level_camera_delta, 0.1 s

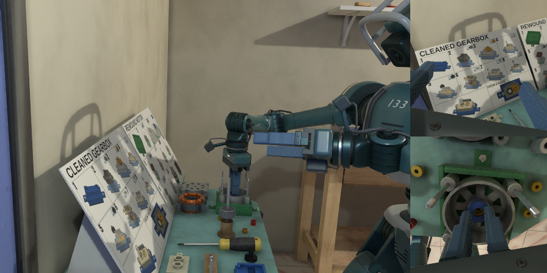R 106 388 1121, 0 100 0, -29 0 96, 16. L 126 156 716, -93 7 37, 37 38 85, 110. Base. Camera 453, 1 20 98, 100 -4 0

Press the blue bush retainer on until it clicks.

R497457500499506505534 L501499500500500500500 B500500500
